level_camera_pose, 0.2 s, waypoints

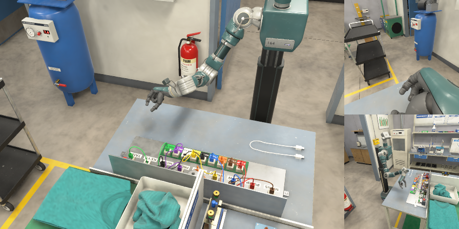R -158 1016 1156, -59 74 -33, -51 -2 86, 20, tips 15 23 124, 15 71 125, 6 44 74, -10 40 66, -21 39 59. Base. Camera 2003, -4 68 73, 100 5 0
R460754539441574467449498586020t500500500i500500500m500500500r500500500l500500500 B500500500

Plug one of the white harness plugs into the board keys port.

R470753537457574449424501565022t500499500i500501500
